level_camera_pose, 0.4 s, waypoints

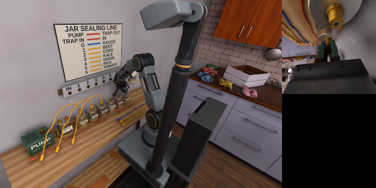R -76 632 1044, 23 84 49, -90 0 43, 13. Base. Camera 757, 5 53 85, 99 -10 0
R481658511523584549410500543013 B500500500

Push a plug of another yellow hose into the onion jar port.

R481662511523585548410500543000
